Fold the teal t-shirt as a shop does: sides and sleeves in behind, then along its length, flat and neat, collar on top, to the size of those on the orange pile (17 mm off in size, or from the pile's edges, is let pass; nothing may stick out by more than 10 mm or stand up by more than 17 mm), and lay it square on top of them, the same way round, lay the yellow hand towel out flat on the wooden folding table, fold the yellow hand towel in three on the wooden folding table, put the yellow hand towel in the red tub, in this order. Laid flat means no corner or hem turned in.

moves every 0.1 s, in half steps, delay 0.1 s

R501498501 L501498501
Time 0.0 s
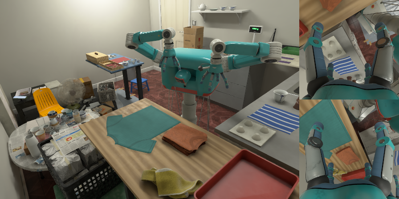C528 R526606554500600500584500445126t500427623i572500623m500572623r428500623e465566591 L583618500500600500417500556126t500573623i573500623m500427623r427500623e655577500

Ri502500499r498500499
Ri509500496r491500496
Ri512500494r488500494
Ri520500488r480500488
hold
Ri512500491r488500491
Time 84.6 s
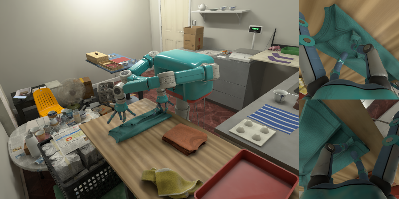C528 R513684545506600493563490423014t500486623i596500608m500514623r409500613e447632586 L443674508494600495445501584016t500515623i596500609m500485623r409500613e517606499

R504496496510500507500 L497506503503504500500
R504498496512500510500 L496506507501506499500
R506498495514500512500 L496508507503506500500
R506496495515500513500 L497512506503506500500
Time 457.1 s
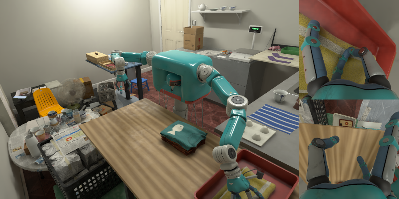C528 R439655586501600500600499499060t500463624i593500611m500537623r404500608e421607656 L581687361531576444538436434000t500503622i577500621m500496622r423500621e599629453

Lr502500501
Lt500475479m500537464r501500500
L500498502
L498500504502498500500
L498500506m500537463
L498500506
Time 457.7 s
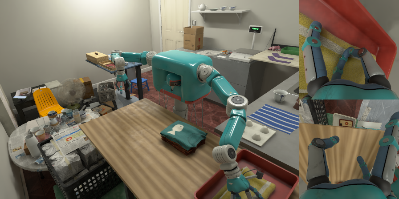C528 R439654586501600500600499499060t500463624i593500611m500537623r404500608e421607656 L581687361532577444538436433000t500503622i575500622m500496623r425500622e599629453

L500500506
L498498504
hold
L500498502
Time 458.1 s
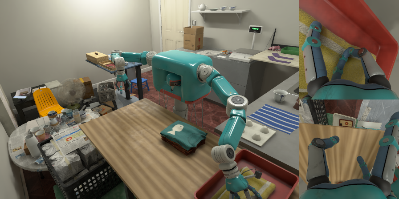C528 R439654586501600500600499499060t500463624i593500611m500537623r404500608e421607656 L580687362532577445538436433000t500503622i575500622m500496623r424500622e599629453

hold
hold
L502484502500502500500
L502470502
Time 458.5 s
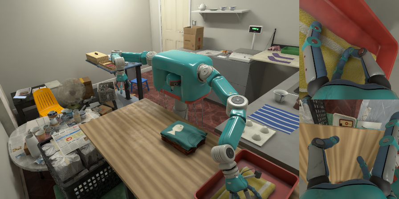C528 R439655586501600500600499499060t500463624i593500611m500537623r404500608e421607656 L580687362532577445538436433000t500503622i575500622m500496623r424500622e599629453

L502460504
L502452504498500500500
L502446506
L503440508
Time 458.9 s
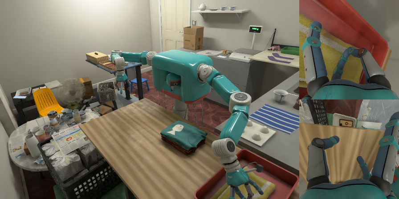C528 R439655586501600500600499499060t500463624i593500611m500537623r404500608e421607656 L581677363532576444537436433000t500502622i575500622m500496623r424500622e603623453

L503438512500502500500
L503442514502506500500t500480484i495500502m500531473r506500502
L505446514504516500500t500486490i494500502m500523482
L507450515504526498500t500493495i494500502m500514491r506500502
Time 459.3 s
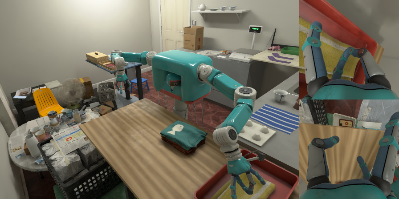C528 R439655586501600500600499499060t500463624i593500611m500537623r404500608e421607656 L581666365530577443535436432000t500503622i574500622m500496623r427500622e607618453

L509452519506532498500t500500498i495500502m500504497r504500502
L509452521506534498500i505500498m500503497r495500499
L509452521506534498500t500499498i510500496r490500496
L509456521506534498500i513500494m500503498r488500494
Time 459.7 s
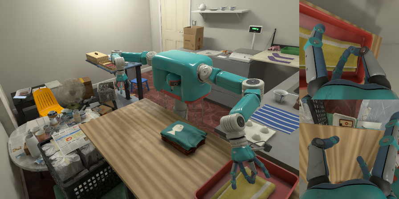C528 R439655586501600500600499499060t500463624i593500611m500537623r404500608e421607656 L582656369517579441517438423000t500506622i571500623m500496623r428500624e617609457

L508458523506534498500i511500495r490500495
L508462525506532498500i508500496r492500496
L510466525506532498500r495500497
L510470525506530498500r497500498
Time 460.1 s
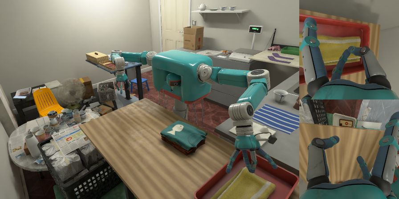C528 R439655586501600500600499499060t500463624i593500611m500537623r404500608e421607656 L584647374502581442493442419000t500506622i584500617m500495622r416500617e626597464

L510474523506528500500i502500499
L510480523504526500500
L510486523504524498500
L509486521504522498500i501500499
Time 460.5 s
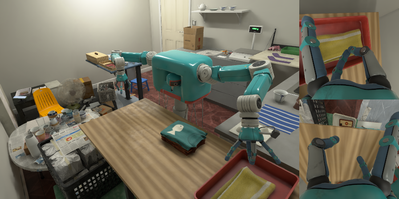C528 R439654586501600500600499499060t500463624i593500611m500537623r404500608e421607656 L585643379491583445477445420000t500506622i586500616m500495622r414500616e629589469

L509490519504520500500i501500499
L507494515504516500500
L505496508i499500500
L502496502500502500500i499500500
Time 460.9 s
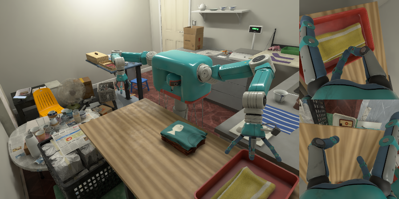C528 R439654586501600500600499499060t500463624i593500611m500537623r404500608e421607656 L586642382485585449468447422000t500506622i587500616m500495622r414500616e630585471

hold
hold
Rt500496499m500504500 L497496512500502498500i501500500m500503499
Rt500488499m500512500 L490494521502506498500t500515505i503500498m500486505r497500498
Rt500480500m500520500 L488490527502506496500t500545508i506500496m500453508r493500495
